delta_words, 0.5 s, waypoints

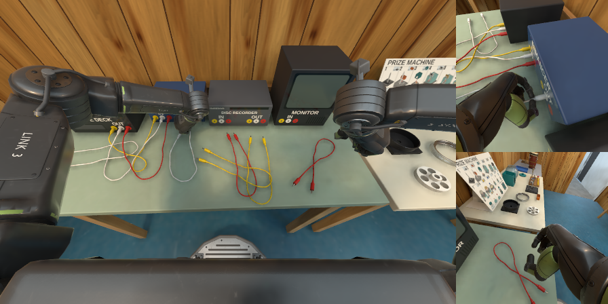R 340 343 293, 8 91 40, 98 0 -20, 7, tips 18 31 107, 18 63 108, 6 43 75, -10 40 66, -22 39 60. L -158 484 504, 19 83 52, 96 -26 7, 0, tips 18 -37 106, 21 -54 108, 7 -45 63, -10 -43 56, -22 -42 51. Base. Head 0 54. Camera 1324, 0 81 59, 100 0 0

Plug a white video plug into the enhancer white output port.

R right 1 down 1 away 1 open 1t500500500i500500500m500500500r500500500l501500499 L left 1 near 3 tipaway 0t500493496i499507496m500500501r500500500l500500500 B500499500 E499500
